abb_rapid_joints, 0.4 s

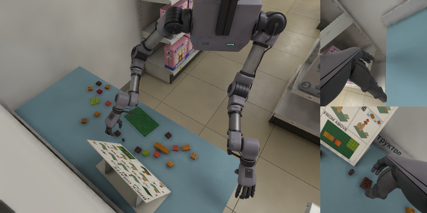R joints -23 39 90 4 -40 57, 353 -557 51, 2 -1 -100, 81 -58 2, 53, tips 15 13 125, 24 81 125, 5 81 125, -11 40 66, -27 38 60. L joints 24 -15 66 -18 -54 8, 621 140 103, 0 0 -100, -100 0 0, 96, tips 15 12 123, 26 -105 124, 5 -106 125, -16 -106 122, -40 -102 103. Torso joints 548. Base. Camera 963 -163 1121, -61 -10 -79, -12 99 -4
T_ROB_R: MoveAbsJ [-22.5,38.5,90.3,4.3,-40.2,56.9], vmax, fine, tool0;
T_ROB_R: g_MoveTo 53.0;
T_ROB_R: Set_thumb [15.2,12.9,124.5];
T_ROB_R: Set_index [23.6,80.8,125.1];
T_ROB_R: Set_middle [5.0,80.9,125.1];
T_ROB_R: Set_ring [-11.3,40.1,66.4];
T_ROB_R: Set_little [-27.0,37.6,59.8];
T_ROB_L: MoveAbsJ [24.1,-15.2,65.6,-18.4,-53.7,7.7], vmax, fine, tool0;
T_ROB_L: g_MoveTo 96.0;
T_ROB_L: Set_thumb [15.0,12.0,123.1];
T_ROB_L: Set_index [25.9,-105.4,124.4];
T_ROB_L: Set_middle [5.0,-106.2,125.3];
T_ROB_L: Set_ring [-16.1,-106.3,121.7];
T_ROB_L: Set_little [-39.7,-102.0,103.2];
Set_torso [548.3];
Set_base [0.0,0.0,0.0];

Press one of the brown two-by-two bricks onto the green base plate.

T_ROB_R: MoveAbsJ [-22.1,37.9,89.6,3.9,-39.8,56.5], vmax, fine, tool0;
T_ROB_R: g_MoveTo 51.9;
T_ROB_R: Set_thumb [15.3,14.7,124.5];
T_ROB_R: Set_index [23.6,78.8,125.1];
T_ROB_R: Set_middle [5.0,79.5,125.1];
T_ROB_R: Set_ring [-11.3,40.8,66.0];
T_ROB_R: Set_little [-27.1,36.9,59.3];
